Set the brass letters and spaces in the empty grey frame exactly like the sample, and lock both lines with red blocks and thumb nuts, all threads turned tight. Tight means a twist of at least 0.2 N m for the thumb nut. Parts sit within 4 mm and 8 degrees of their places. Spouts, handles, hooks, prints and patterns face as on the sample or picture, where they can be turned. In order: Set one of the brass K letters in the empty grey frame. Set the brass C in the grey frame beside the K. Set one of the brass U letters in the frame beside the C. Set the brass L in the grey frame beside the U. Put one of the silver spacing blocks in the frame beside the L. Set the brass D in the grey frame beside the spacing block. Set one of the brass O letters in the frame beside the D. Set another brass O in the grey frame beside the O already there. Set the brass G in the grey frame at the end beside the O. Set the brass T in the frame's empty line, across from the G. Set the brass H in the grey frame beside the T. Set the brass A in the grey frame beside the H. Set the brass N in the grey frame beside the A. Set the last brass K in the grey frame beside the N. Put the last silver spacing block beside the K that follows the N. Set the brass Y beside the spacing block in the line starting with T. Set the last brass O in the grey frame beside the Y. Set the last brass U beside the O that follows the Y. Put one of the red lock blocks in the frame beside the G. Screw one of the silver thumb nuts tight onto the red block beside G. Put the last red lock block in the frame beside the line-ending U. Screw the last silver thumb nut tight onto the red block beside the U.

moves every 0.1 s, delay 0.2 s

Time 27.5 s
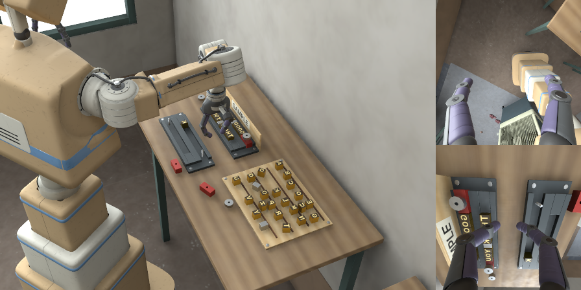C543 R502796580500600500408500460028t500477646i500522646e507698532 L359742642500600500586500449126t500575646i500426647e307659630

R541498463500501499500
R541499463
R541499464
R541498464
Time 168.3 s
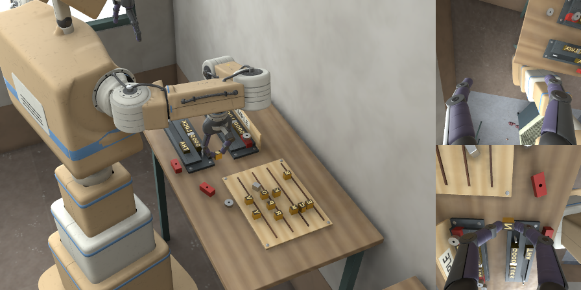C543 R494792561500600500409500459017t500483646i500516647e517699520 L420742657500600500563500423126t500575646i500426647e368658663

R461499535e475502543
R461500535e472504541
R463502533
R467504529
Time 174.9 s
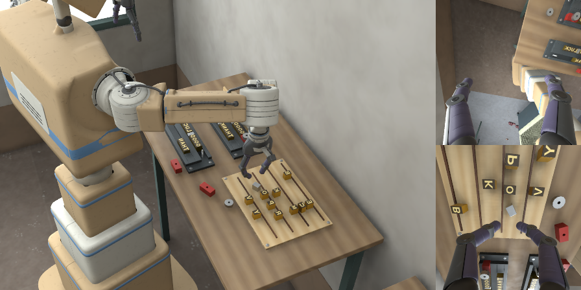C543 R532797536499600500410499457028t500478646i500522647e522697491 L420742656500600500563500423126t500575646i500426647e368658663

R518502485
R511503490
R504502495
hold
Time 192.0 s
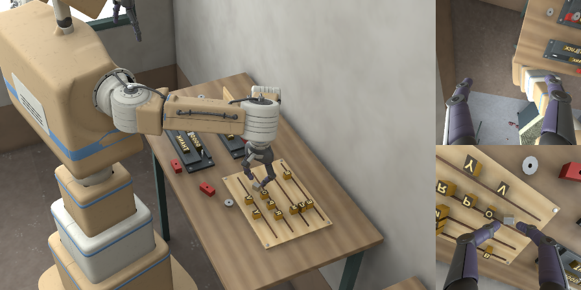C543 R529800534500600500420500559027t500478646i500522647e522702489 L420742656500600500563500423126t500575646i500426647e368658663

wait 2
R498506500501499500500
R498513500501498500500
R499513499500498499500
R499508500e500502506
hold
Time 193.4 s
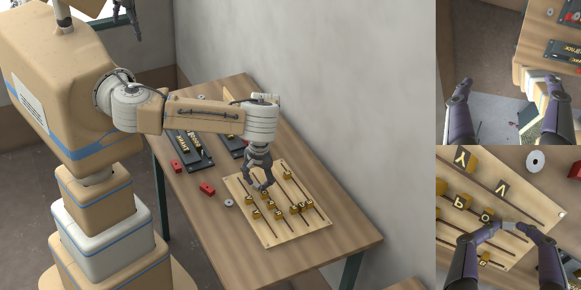C543 R529805534500600500418500557027t500478646i500521647e522705490 L420742656500600500563500423126t500575646i500426647e368658663

Rt500506498i500491497
R499497500t500510496i500485494
R498490501500499500500t500513495i500482492
R495481503500498500500i500481492
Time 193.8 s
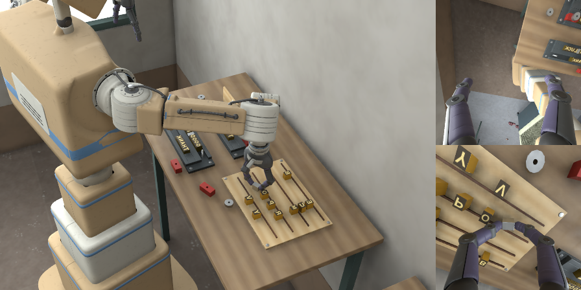C543 R529805534500600500418500557018t500482646i500517646e522704490 L420742656500600500563500423126t500575646i500426647e368658663

R487476510500495500500i500482493
R478475519500490500500t500513495
R469480528500486500500
R464488532500484500500
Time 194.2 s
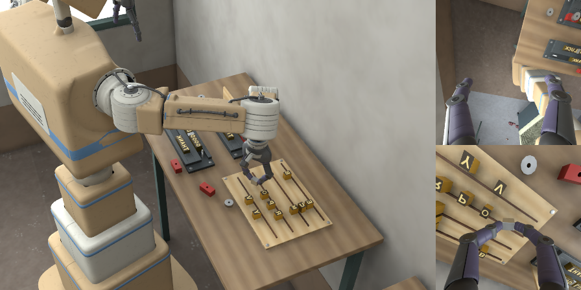C543 R525797538500600500415500553017t500483646i500516646e522700492 L420742656500600500563500423126t500575646i500426647e368658663

R461494535500482500500
R460497535500482500500t500511496e494499545
R459498535500482501500e491500546
R460498535500482501500i500483493e487500547
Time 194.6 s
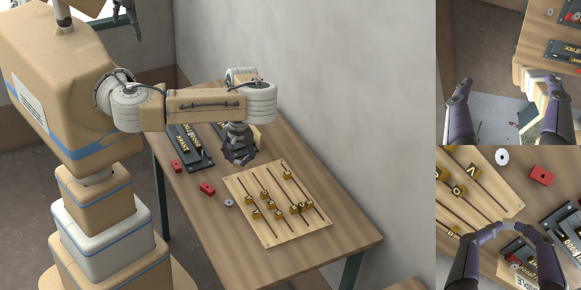C543 R510793552501600501405500530017t500483645i500516646e521699508 L420742657500600500563500423126t500575646i500426647e368658663

R461498534500482500500
R460499535500482500500t500511496i500484494
R460500535500482500500
R461498534501482500500t500510496
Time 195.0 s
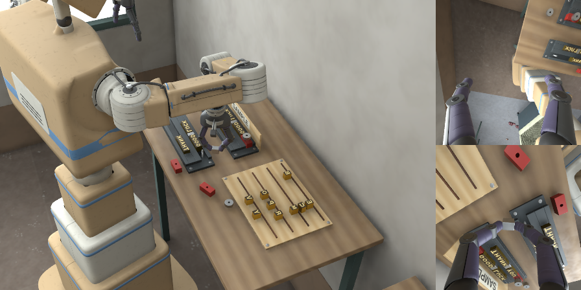C543 R492793567500600500400500504017t500483646i500516646e513700528 L420742657500600500563500423126t500575646i500426647e368658663

R462498534501483500500
R462500533501483501500
R464502531501483501500
R468504528501485500500
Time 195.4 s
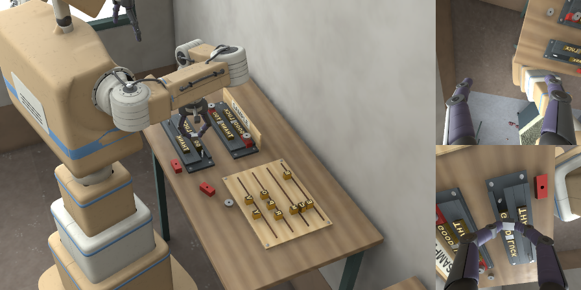C543 R475793582500600500403500477017t500483646i500516646e501701544 L420742657500600500563500423126t500575646i500426647e368658663

R479510519500490499500
R489515509500495500500
R496513502501498500500
R499508499
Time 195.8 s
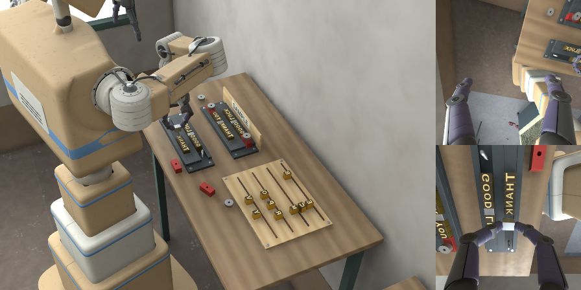C543 R464797593500600499409500459017t500483646i500516646e489704553 L420742657500600500563500423126t500575646i500426647e368658663

hold
hold
hold
hold
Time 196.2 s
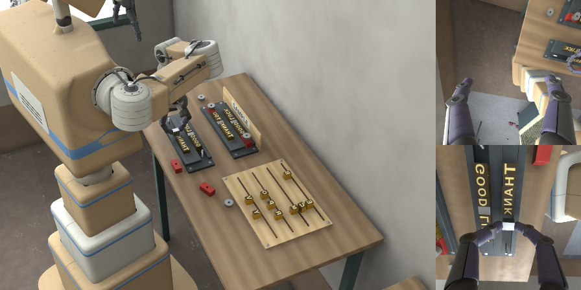C543 R463801593500600500409500458017t500483646i500516646e489706554 L420742657500600500563500423126t500575646i500426647e368658663

hold
R501499497
hold
R501499498
hold
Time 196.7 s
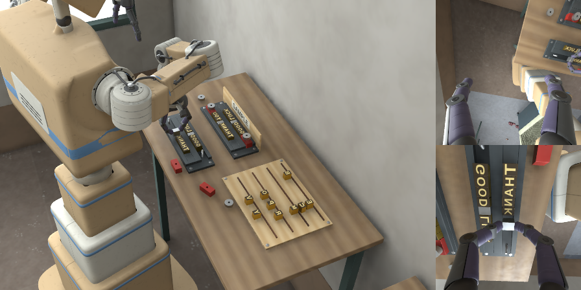C543 R463801593500600500409500459017t500483646i500516646e489706553 L420742657500600500563500423126t500575646i500426647e368658663

hold
R500500497
R501502495
R501503496
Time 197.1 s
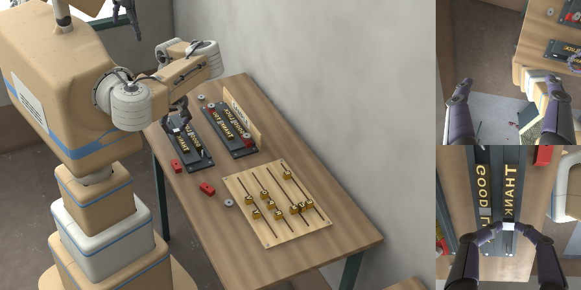C543 R463801592500600500409500459017t500483646i500516646e490706553 L420742657500600500563500423126t500575646i500426647e368658663

R500504497
R500502498
hold
hold
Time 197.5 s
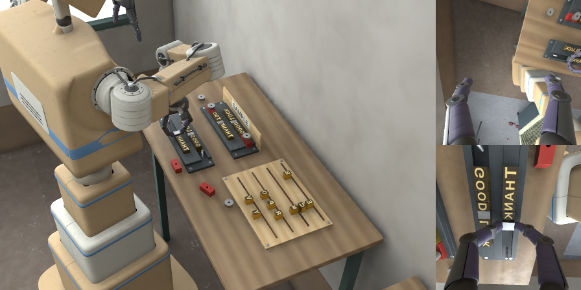C543 R464803592500600500409500459017t500483646i500516646e490707553 L420742657500600500563500423126t500575646i500426647e368658663

R500501498
R500503497
R500502497
hold
hold
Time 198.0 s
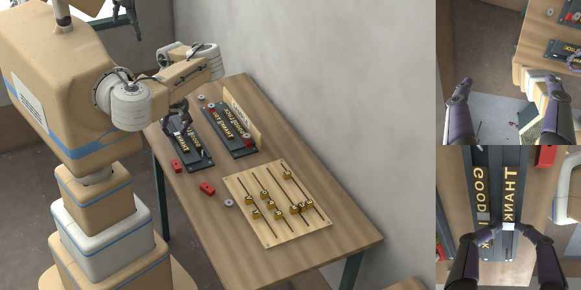C543 R464804591500600500409500459017t500483646i500516646e490708553 L420742657500600500563500423126t500575646i500426647e368658663

Rt500505498i500492497
Rt500501500i500499500
Rt500498500i500502500
Rt500496500i500504500
R500500498
hold
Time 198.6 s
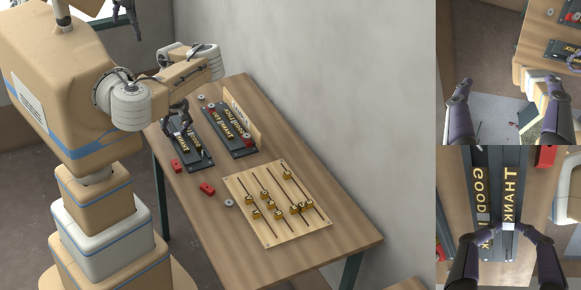C543 R464804591500600500409500459020t500481646i500518646e490708552 L420742657500600500563500423126t500575646i500426647e368658663

hold
Ri500503501
R500499498t500498501
R500498498i500503501
R501494496i500503501
R503487494t500499500e505489499
R509482487
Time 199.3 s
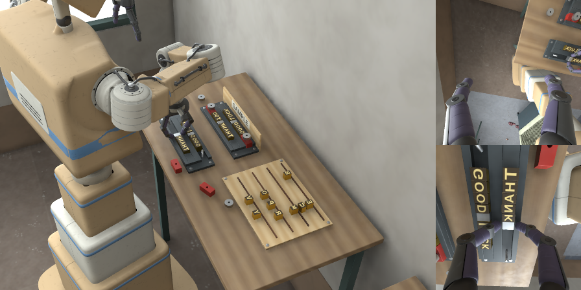C543 R464803591500600500409500459026t500478646i500521646e491707552 L420742657500600500563500423126t500575646i500426647e368658663

R516480477
R522481467
R527486460
R530492456
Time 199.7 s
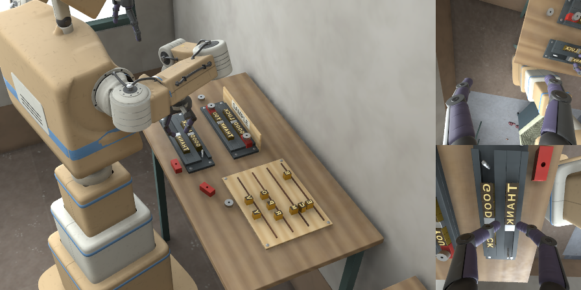C543 R469796584500600501409501459028t500478646i500522647e500701545 L420742657500600500563500423126t500575646i500426647e368658663

R531496455
R531499456
R531500455e523494454
R530499455
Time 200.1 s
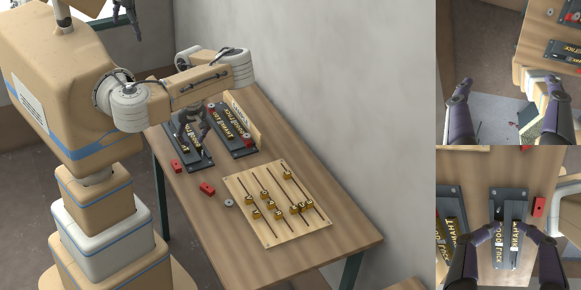C543 R482793567500600501409501459028t500478646i500522647e514699527 L420742657500600500563500423126t500575646i500426647e368658663

R531499455
R530499456
R530499456
R531499456
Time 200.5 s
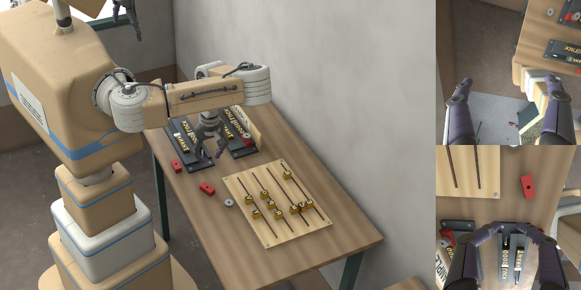C543 R496794548500600501409500459028t500477646i500522647e521697505 L420742657500600500563500423126t500575646i500426647e368658663

R530499456
R530499456e495496451
R531500456e492496454
R530502458
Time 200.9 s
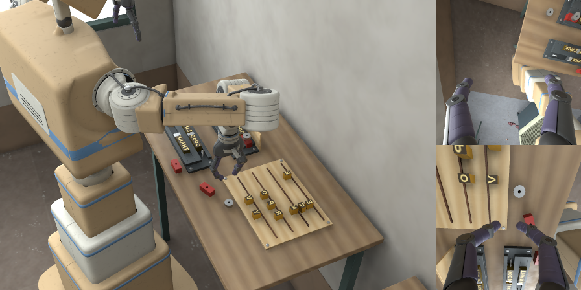C543 R510794529500600501409500459028t500477646i500522647e521696482 L420742656500600500563500423126t500575646i500426647e368658663

R527505460
R523507467e490509473 Le503500500
R518509474
R511509483
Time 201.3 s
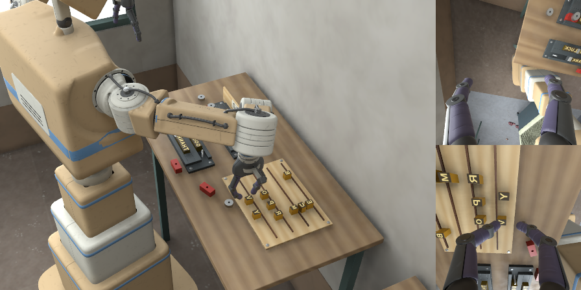C543 R523796512500600501409500459028t500477646i500522647e517697465 L420742656500600500563500423126t500575646i500426647e368658663

R504507492
R501504497
hold
R499499500500501500500
